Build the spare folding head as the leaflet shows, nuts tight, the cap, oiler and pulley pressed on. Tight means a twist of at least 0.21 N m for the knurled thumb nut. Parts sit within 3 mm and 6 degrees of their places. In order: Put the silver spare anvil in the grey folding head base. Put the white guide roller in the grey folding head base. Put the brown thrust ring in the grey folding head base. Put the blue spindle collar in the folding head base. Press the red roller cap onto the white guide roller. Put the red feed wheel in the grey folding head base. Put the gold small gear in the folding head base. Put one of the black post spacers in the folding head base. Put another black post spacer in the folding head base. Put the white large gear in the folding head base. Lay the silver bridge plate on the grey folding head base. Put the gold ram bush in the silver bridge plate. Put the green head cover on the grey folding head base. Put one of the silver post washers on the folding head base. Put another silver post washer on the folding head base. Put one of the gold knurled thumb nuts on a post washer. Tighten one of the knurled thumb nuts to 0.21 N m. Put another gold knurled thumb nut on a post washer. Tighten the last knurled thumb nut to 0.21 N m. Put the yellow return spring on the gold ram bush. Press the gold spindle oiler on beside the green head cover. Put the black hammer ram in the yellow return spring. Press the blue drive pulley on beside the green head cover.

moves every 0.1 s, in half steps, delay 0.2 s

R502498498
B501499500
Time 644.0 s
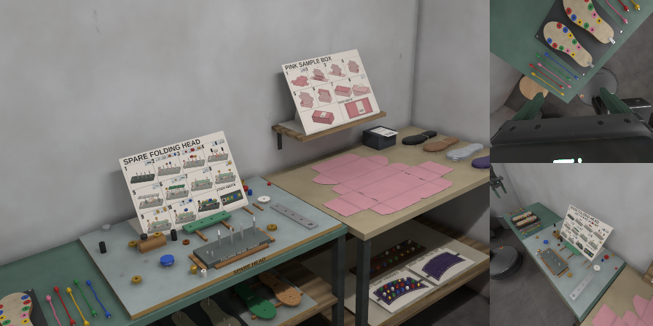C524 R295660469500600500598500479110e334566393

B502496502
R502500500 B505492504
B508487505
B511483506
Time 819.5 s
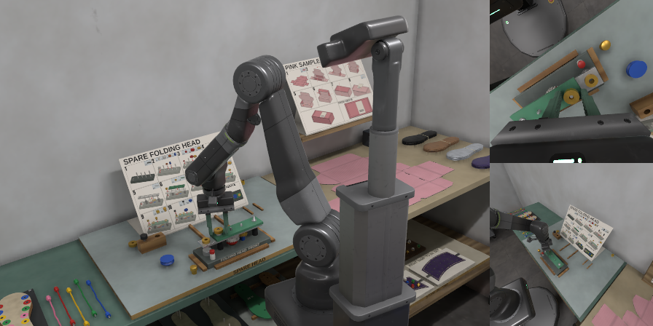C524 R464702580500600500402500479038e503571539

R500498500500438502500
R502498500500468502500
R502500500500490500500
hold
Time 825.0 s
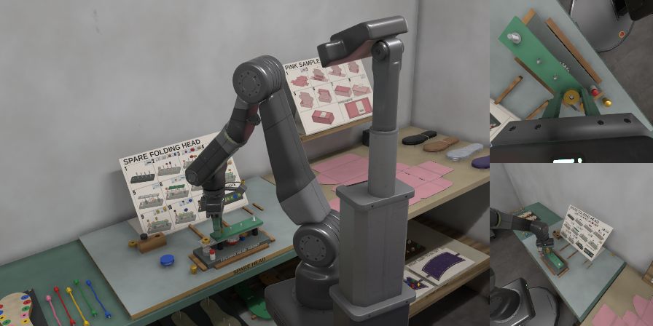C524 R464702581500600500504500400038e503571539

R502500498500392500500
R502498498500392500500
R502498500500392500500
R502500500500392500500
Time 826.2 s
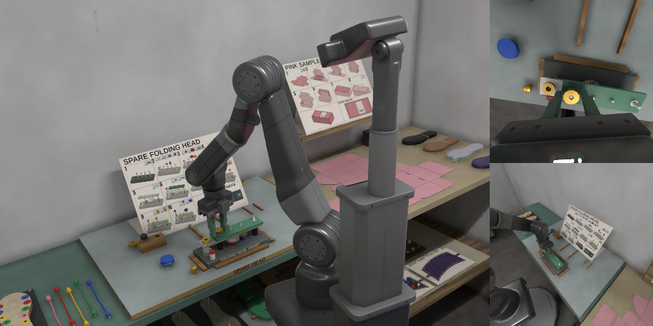C524 R464702581500600500549500587038e503571539

R502500500500392502500
R502498500500392500500
R502498498502390500500
R502500498502390500500
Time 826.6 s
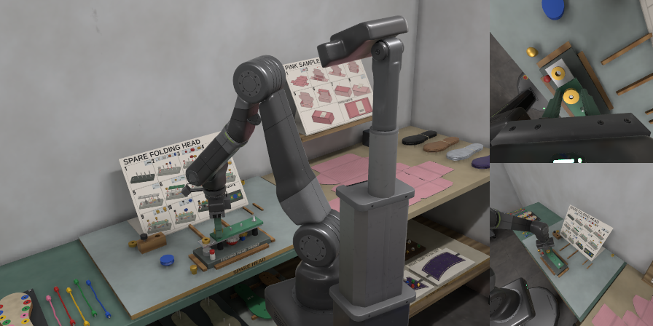C524 R464702581500600500478500598038e503571539

R502500500500392500500
R500500500500392500500
R502498500500392500500
R502498500500392500500
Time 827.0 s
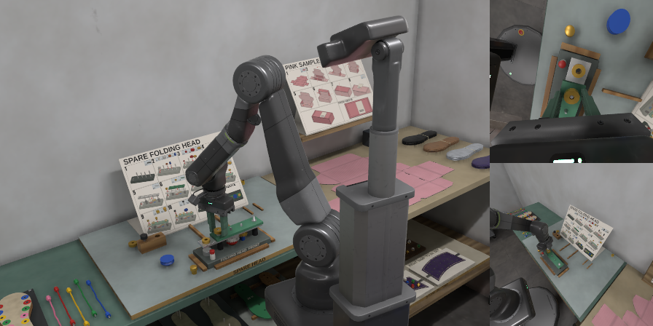C524 R464702580500600500413500549038e503571539

R502500500500392500500
R502500500500392500500
R502498500500404500500
R502498500500426500500
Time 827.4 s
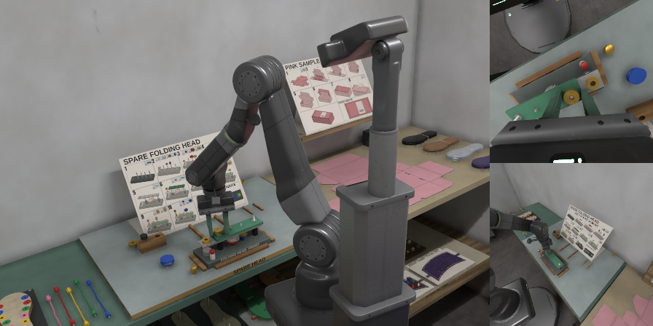C524 R464702580500600500405500469038e503571539

R500500500500452502500
hold
R502498500500496500500
hold
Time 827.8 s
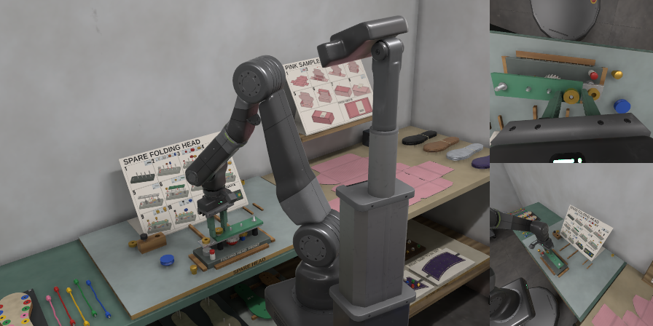C524 R464702581500600500431500428038e503571539

R502500500500500500462
hold
hold
R502498498
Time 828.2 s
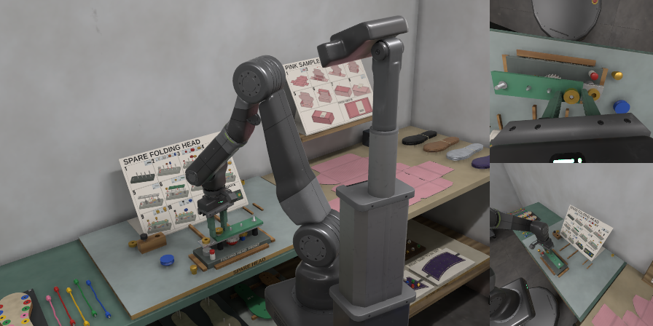C524 R464702581500600500431500427038e503571539

hold
hold
R502498500500514500500
R502498500500536500500
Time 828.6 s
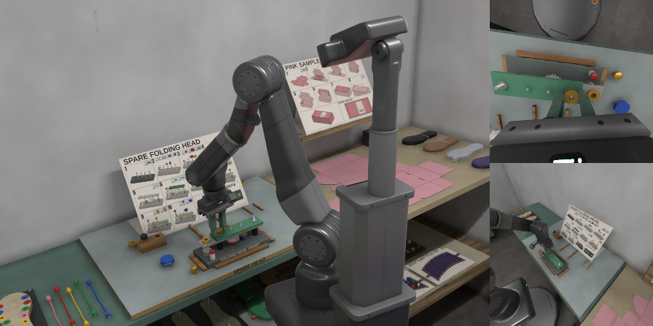C524 R464702580500600500431500428027e503571539

R502498500500562500500
R502498500500588500500
R502498500500602500500
R502498500500608500500
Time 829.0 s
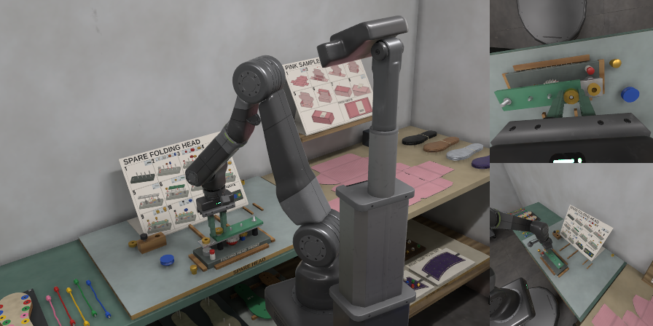C524 R464702580500600500406500466027e503571539

R502498500500608500500
R502498500500608500500
R502498500500610500500
R502498500500610500500
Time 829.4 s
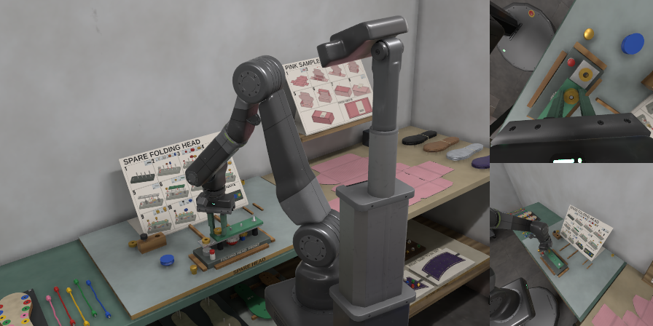C524 R464702580500600500411500546027e503571539

R502498500500608500500
R502498500500608500500
R502498500500608500500
R502498500500608500500
